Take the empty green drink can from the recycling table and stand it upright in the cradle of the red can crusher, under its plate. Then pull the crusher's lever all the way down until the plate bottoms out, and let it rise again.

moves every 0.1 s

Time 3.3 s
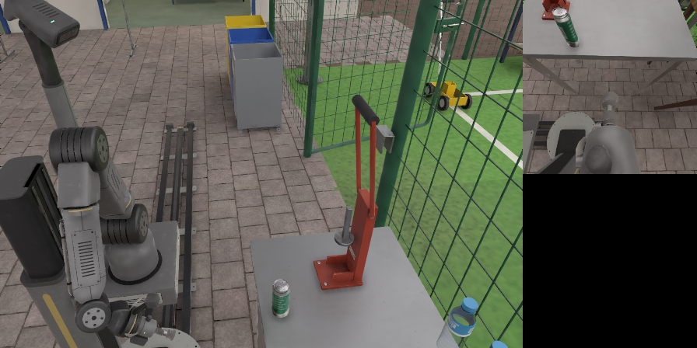C537 R448715375577563509528479406040e405611420

hold
R504502502501499499500
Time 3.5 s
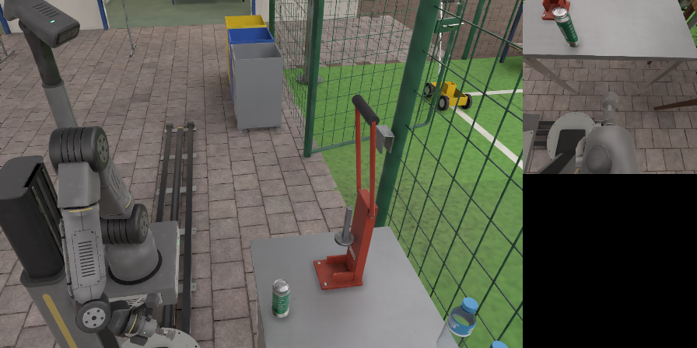C537 R448715375577563509528479406040e405611420

R510504505502497496500
R518507509503495493500
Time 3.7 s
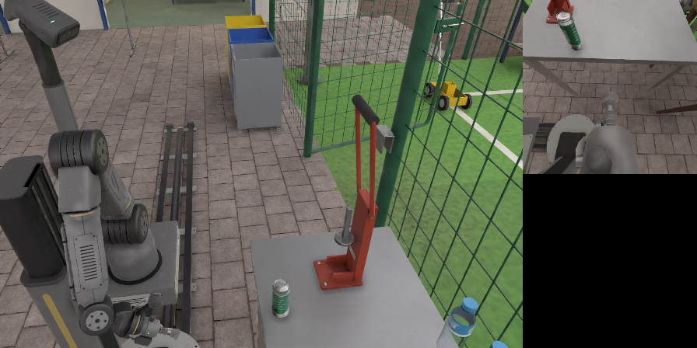C537 R451716377579560512530480407040e405612418

R525511515504494490500
R531514520505492489500
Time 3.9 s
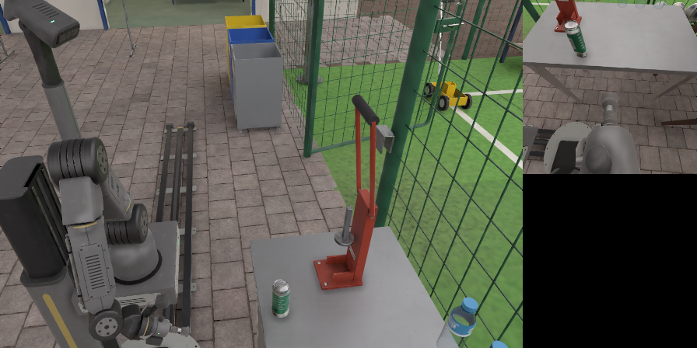C537 R457719380583553518533480408040e406614413

R533515524506492487500
R534515526506492486500
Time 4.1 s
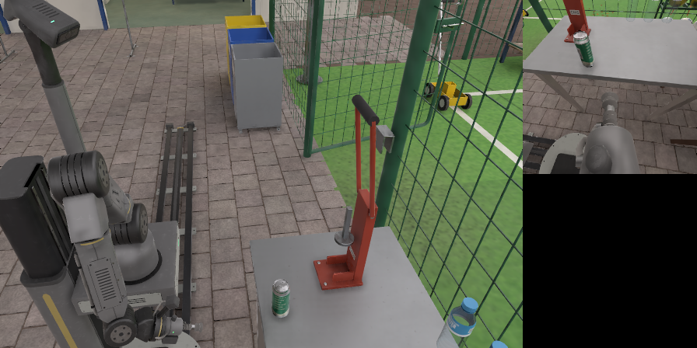C537 R465722386586543526537481409040e408618405

R534516529505492486500
R534516530505493486500
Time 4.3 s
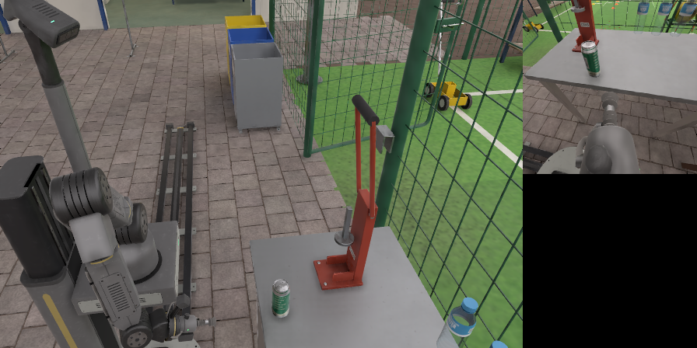C537 R472725392589533533540480411040e411624397

R533516531505493486500e513534463
R532516531505493486500e515538464
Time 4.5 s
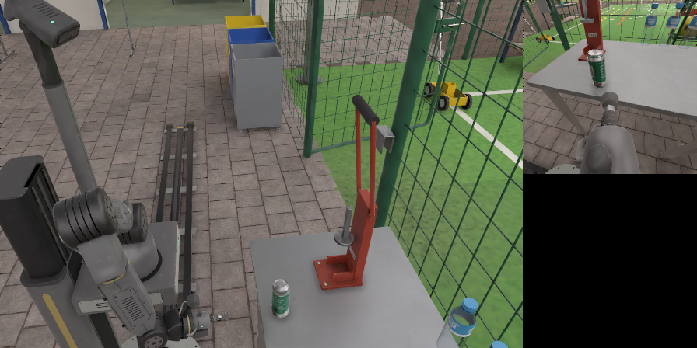C537 R480729399590522539543479412040e414631388

R532515531505494486500e519542467
R530515529505495487500
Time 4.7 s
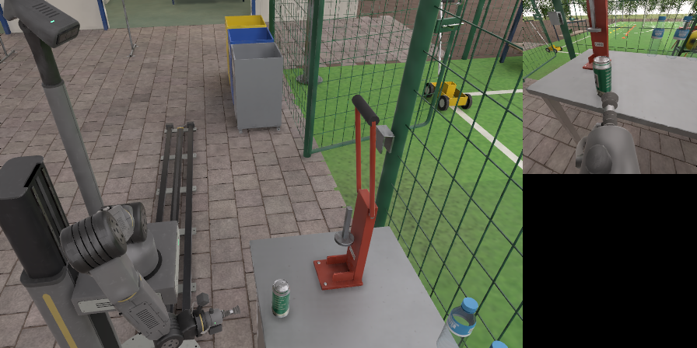C537 R487732406590510543544478413040e418641381

R527514526504495488500
R522511519503497492500
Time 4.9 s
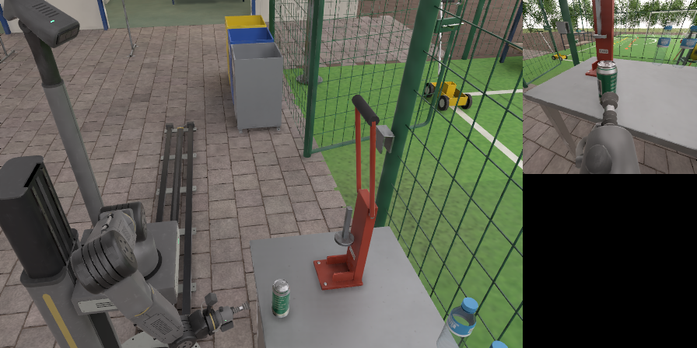C537 R493735411589502546545477414040e423650376

R516508512
R509505506
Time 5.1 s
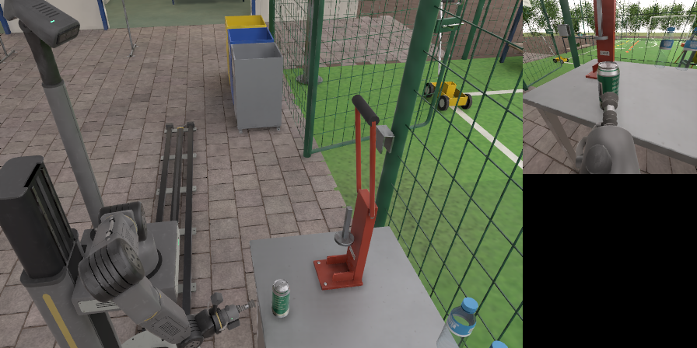C537 R496737413588500547545477414040e426654374

R504502502500500500500
hold
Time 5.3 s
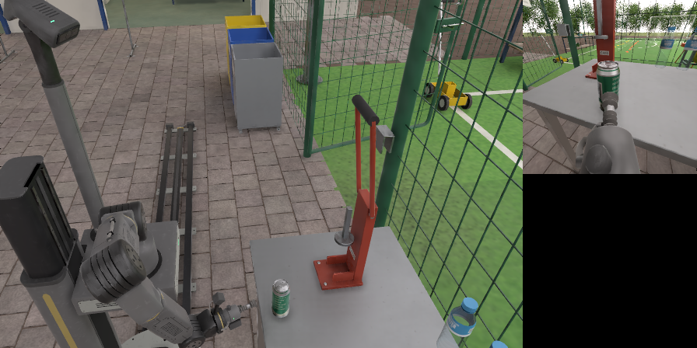C537 R496737413588500547545477414040e427655374

hold
R500501500500500500460
R502507502
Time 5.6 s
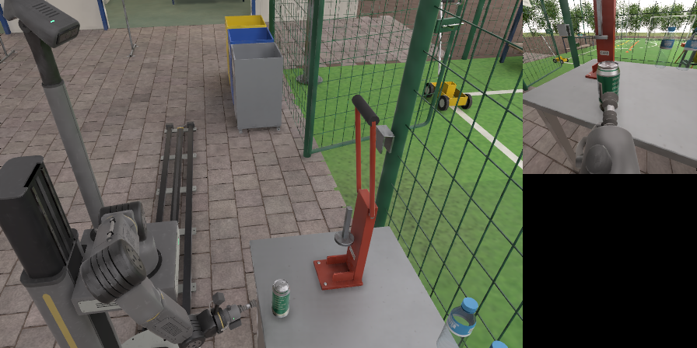C537 R496737413588500547545477414040e427655374

R506514504500499500500
R510521506
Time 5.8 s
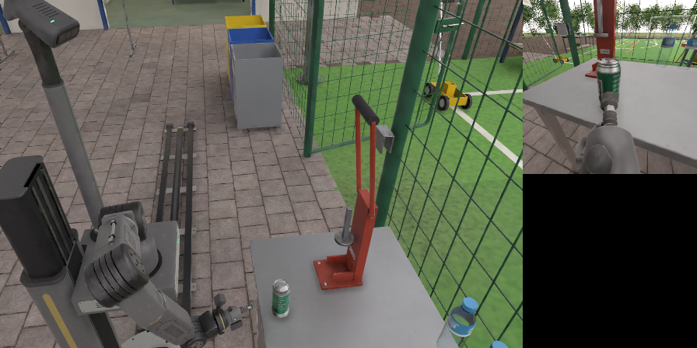C537 R497740414588500547546477414000e428658373

R512523508500499500500
R512518508
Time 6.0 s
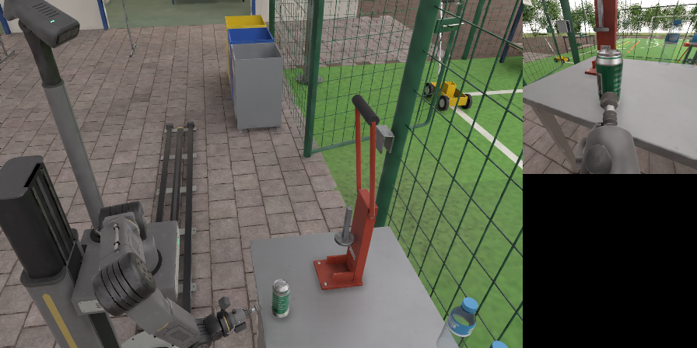C537 R500745416588500548547477415000e432664372

R511511506
R511506506
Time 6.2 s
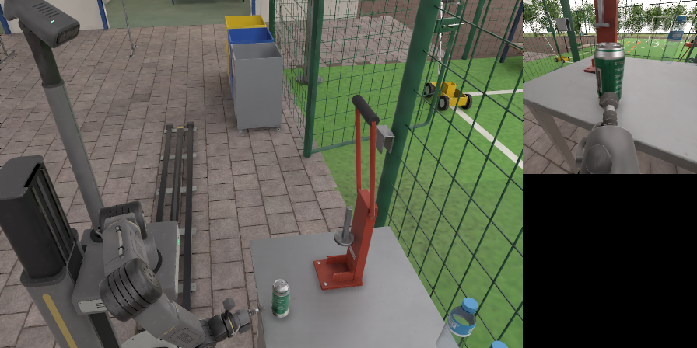C537 R503748417588500548547477415000e434667372

R511503507
R511501507
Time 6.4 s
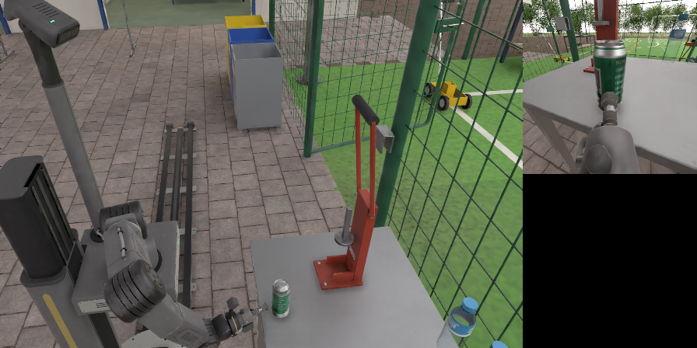C537 R505749419588500548547477415000e436668372

R511500506
R510500506
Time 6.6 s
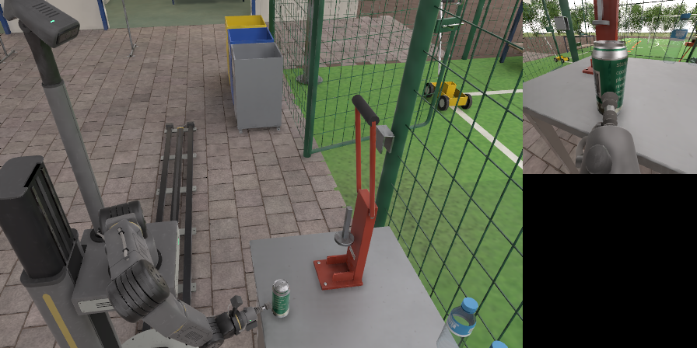C537 R508749420588500548547476415000e437669373

R509500505
R505500503
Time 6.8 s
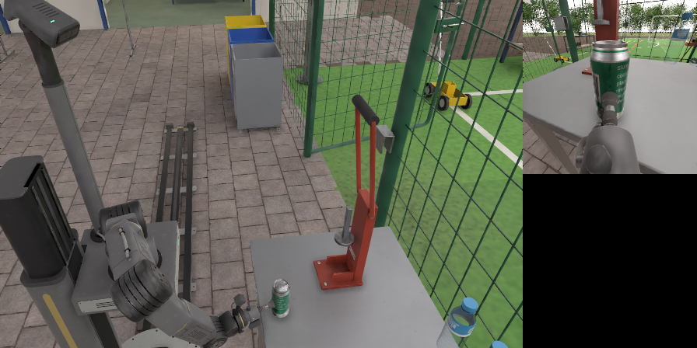C537 R510749421588500548547476415000e439669373

hold
R500500500
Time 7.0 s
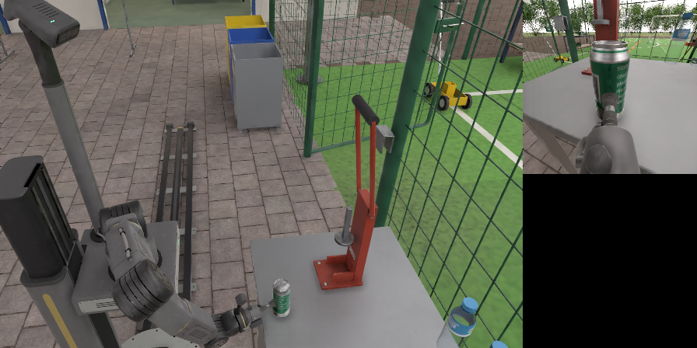C537 R510749421588500548547476415000e439669374

hold
R500498500
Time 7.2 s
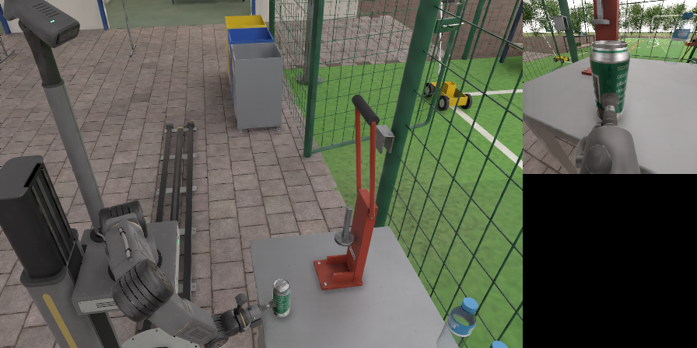C537 R510749421588500548547476415000e439670374

R501490501500501500500
R503483505500502500500
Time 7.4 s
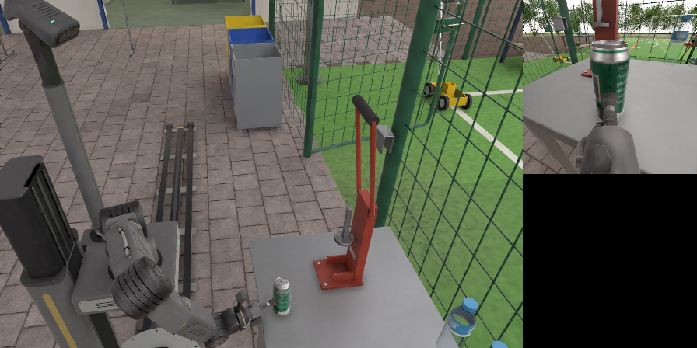C537 R510746422588500547546477414000e438668374

R509481519500506500500
R517483532500510500500
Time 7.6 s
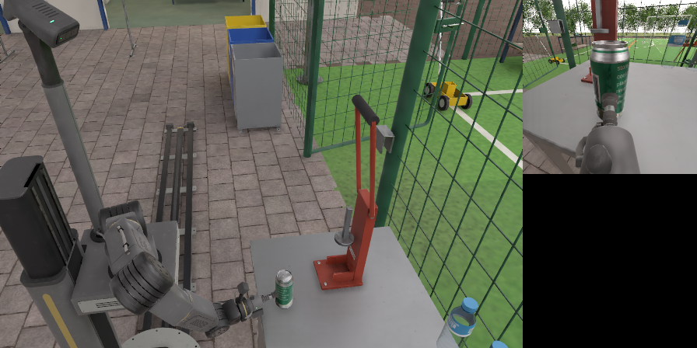C537 R513742427591500542541477412000e439665375

R522490541500512500500
R524497545500513500500
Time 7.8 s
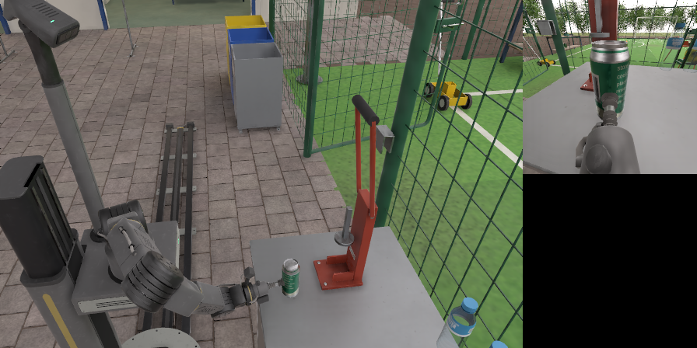C537 R518740436594500533532476408000e444667377

R526501544500513500500e535528516
R528502542500513500500
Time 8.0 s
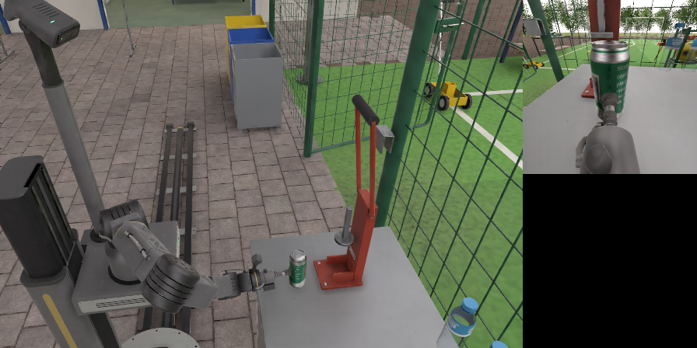C537 R525740446597500524523476406000e452673380

R531502536500512500500
R532502529500510500500
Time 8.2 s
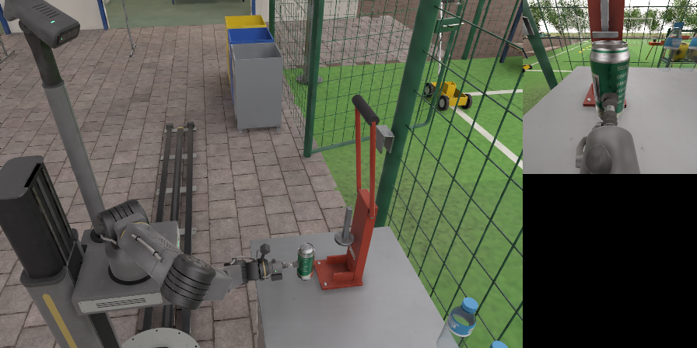C537 R532741453599500516515476404000e460678386

R526501518
R518500509500502500500
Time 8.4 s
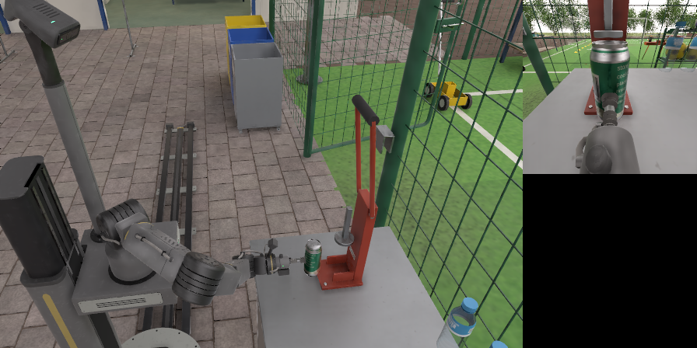C537 R537741456599500513512476404000e465681390

R509500503
hold
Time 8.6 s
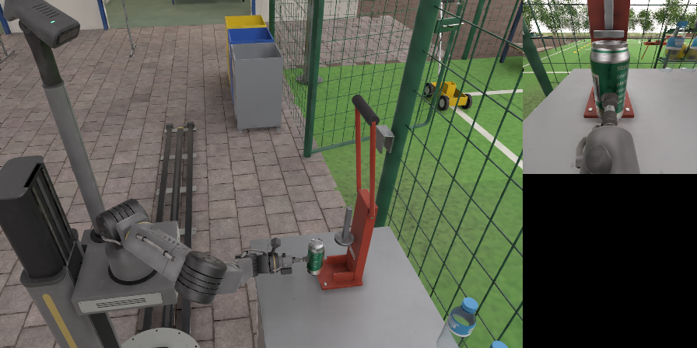C537 R538741457599500512512476404000e466681392

hold
R500500499
hold
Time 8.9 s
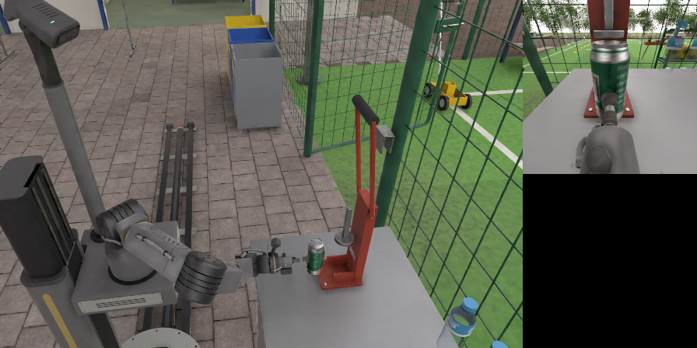C537 R538741457599500512512476404000e466681392

hold
R509502502
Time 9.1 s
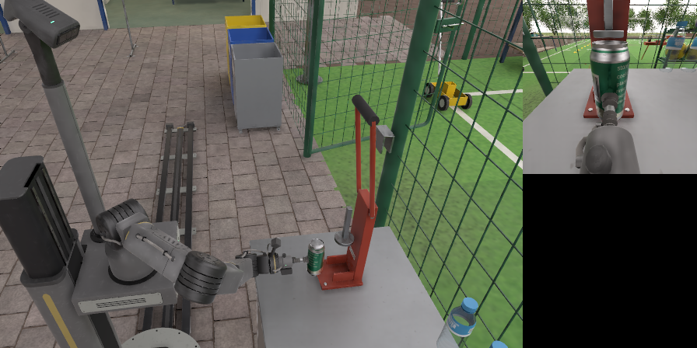C537 R539741457599500512512476404000e466681391

R518504504
R524505504e507507507
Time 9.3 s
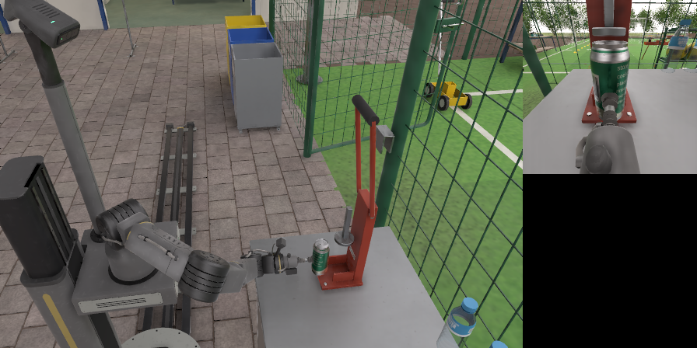C537 R544742458599500512512476404000e467682393

R527504504e508508509
R528503504e507506508
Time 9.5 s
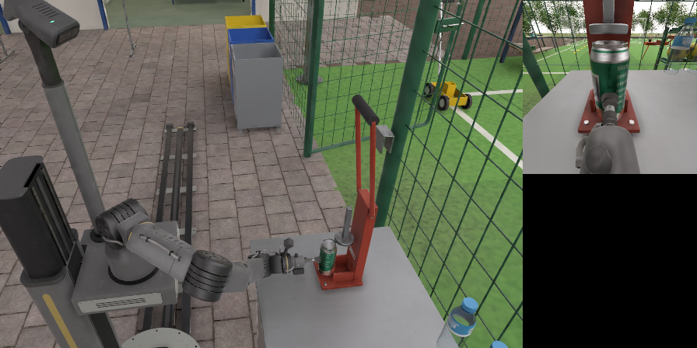C537 R550743459599500513512476404000e469684395

R526502504
R522501503
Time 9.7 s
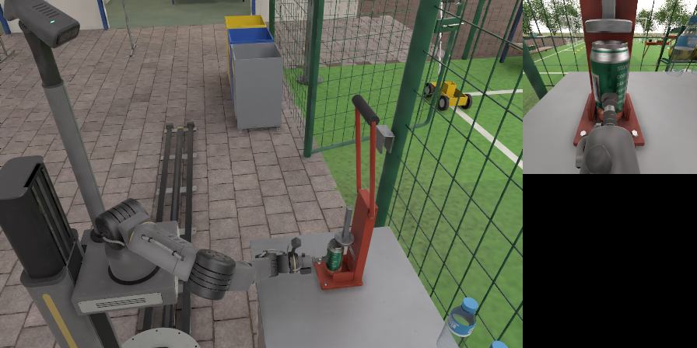C537 R555743459599500513512476404000e471686397

R518502503
R511505502
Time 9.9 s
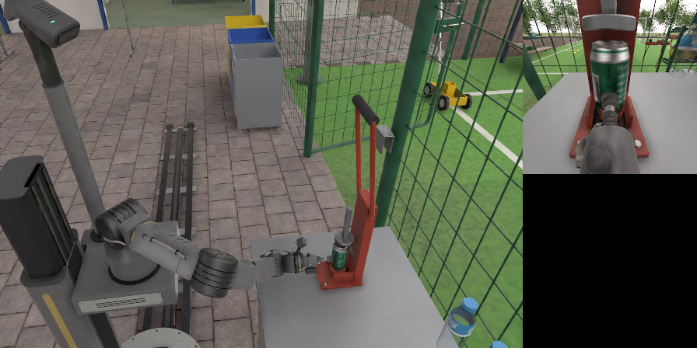C537 R559744460599500512512476404000e472687399

R505507501500499500530
R501505500
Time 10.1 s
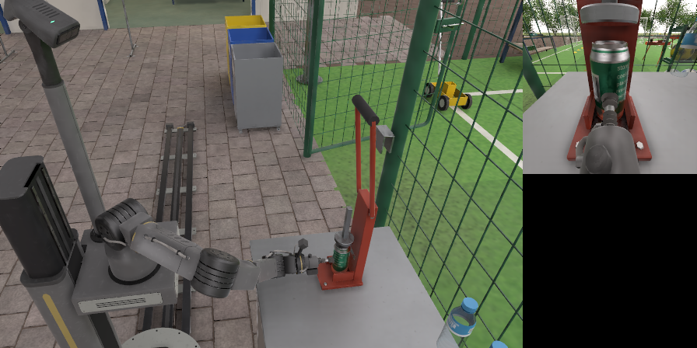C537 R560746460599500513513476404000e473688400

hold
hold
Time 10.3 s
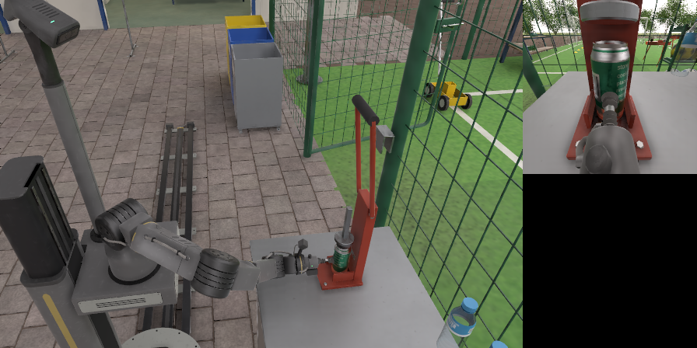C537 R560746460599500513513476404040e473688400

hold
hold
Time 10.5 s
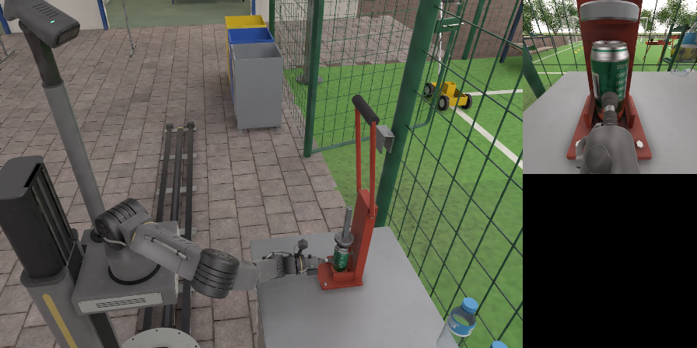C537 R560746460599500513513476404040e473688400

hold
hold
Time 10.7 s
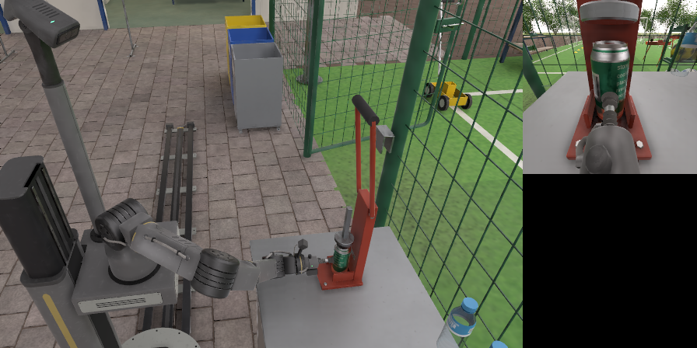C537 R560746460599500513513476404040e473688400

hold
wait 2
R490499498
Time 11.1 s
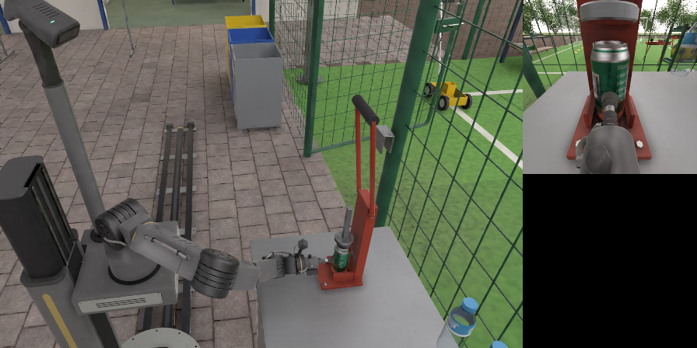C537 R560746460599500513513476404040e473688400

R479496496
R470487491500494501500
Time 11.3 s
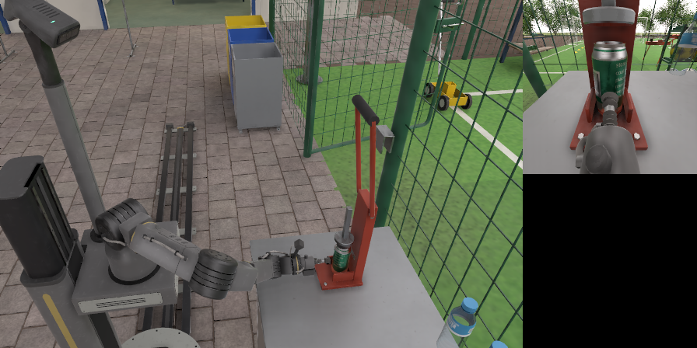C537 R555745459599500513513476404040e471686398

R468476487501489501500
R477462486502486501500e469461473
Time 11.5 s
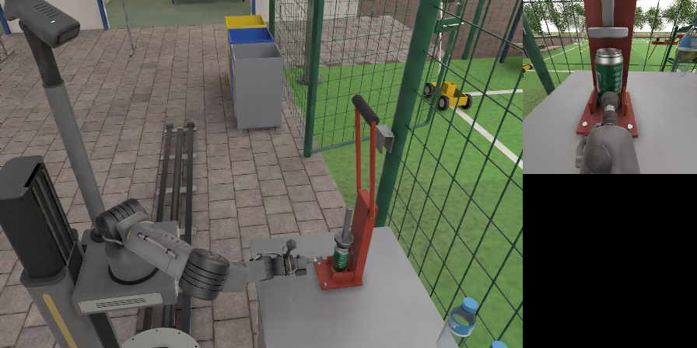C537 R548740456598501521521477405040e466679392

R490452488502485501500e467456478
R499448489501486501500e469455487
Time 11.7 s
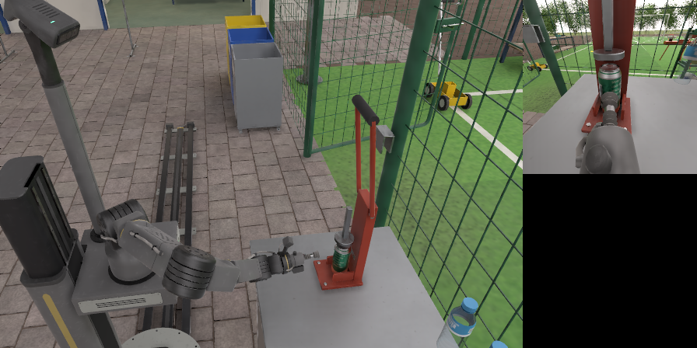C537 R545730454595501532531479407040e459670387

R503447491500488502500e470459492
R504447493500489502500
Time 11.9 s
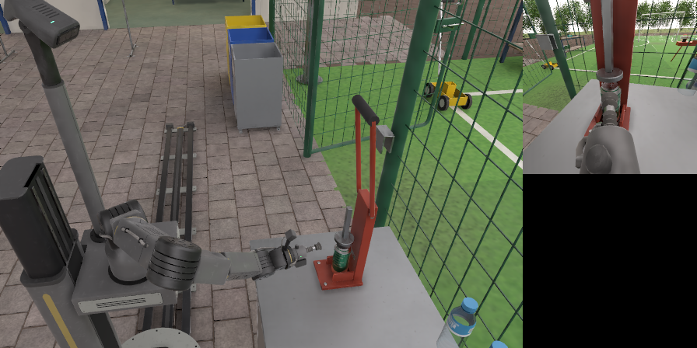C537 R546718452591502541540480411040e452661386

R503446493501489502500
R502446494501491503500
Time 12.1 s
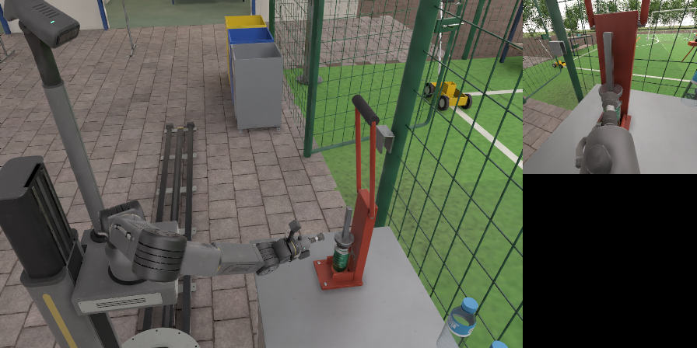C537 R547706450588503548548481414040e446653385

R501446495500492503500e472480494
R499446497500494503500e473488492
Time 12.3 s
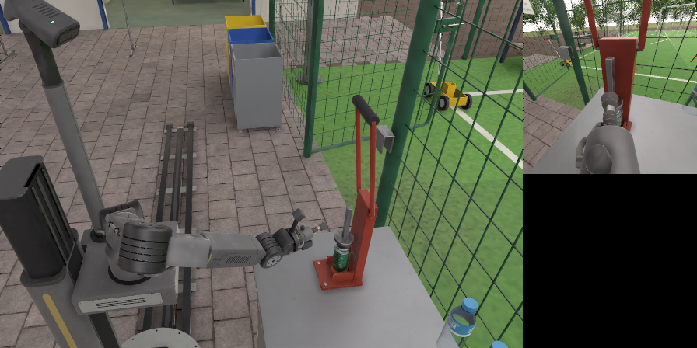C537 R547694449585506553553482417040e440648384

R499446497500495503500e475493492
R498446499499496503500e479498491
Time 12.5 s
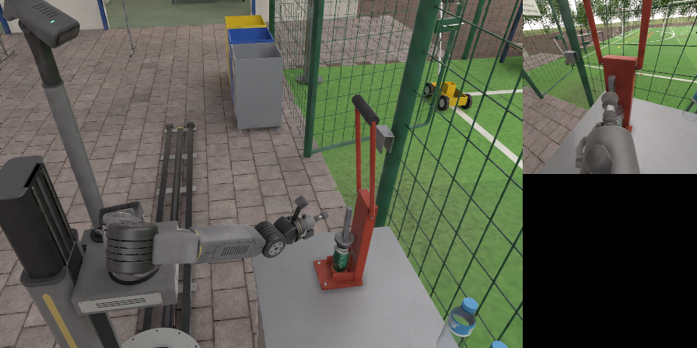C537 R546682449582508556557483419040e434646383

R498447500499498504500e485509487
R499446501499501504500e493518484
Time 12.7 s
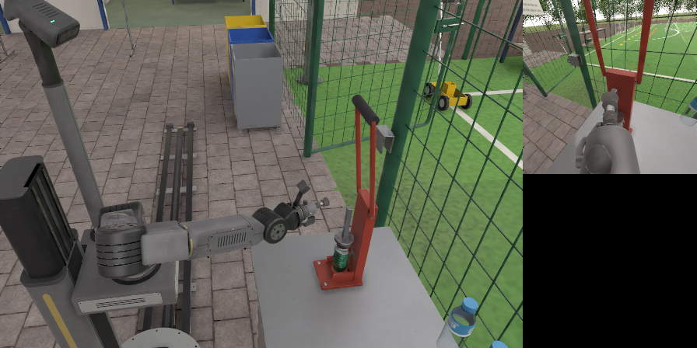C537 R546670449581511557559484420040e430647380

R499446501498503504500e498515490
R500446502497504505500e499496502
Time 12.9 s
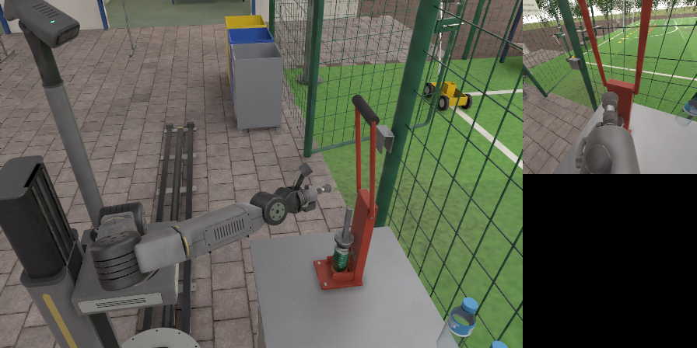C537 R546658449582514555557485419040e430651378

R500446505497505506500e499478513
R501446507497507505500e499469521
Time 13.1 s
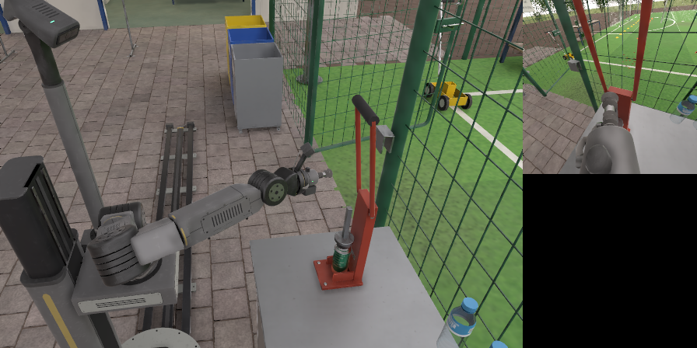C537 R546646450583520552555485418040e430647380

R503447508496509505500e500465527
R505448509495510506500e502463534
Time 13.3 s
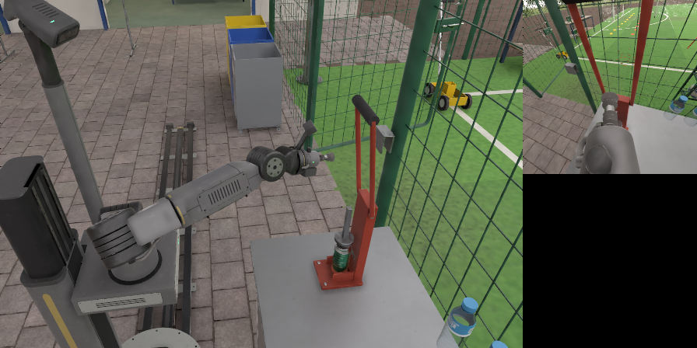C537 R546635451586525546550485415040e430639386

R507448510495511506500
R510448511495513506500
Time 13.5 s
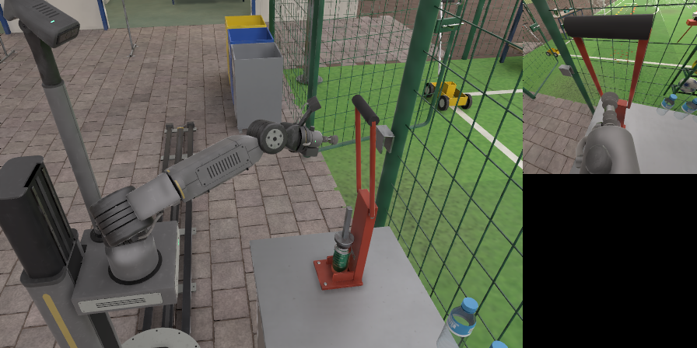C537 R548623453588530538544484411040e431632394

R512449512494515506500
R513452513494515506500
